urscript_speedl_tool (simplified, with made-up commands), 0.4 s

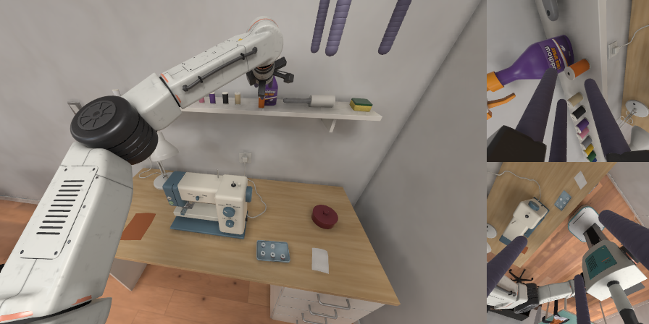R 169 3 339, 0 100 0, 99 0 -14, 116. L 78 145 696, 11 62 78, -9 79 -61, 48. Camera 795, 0 59 81, 100 0 0

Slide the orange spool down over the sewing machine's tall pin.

right: speedl(in_tool([0.001, 0.001, 0.000, 0.00, 0.00, 0.00]), a=5)
right: rq_move(0)
left: speedl(in_tool([-0.006, -0.023, 0.106, 0.00, 0.00, 0.00]), a=5)
left: rq_move(150)
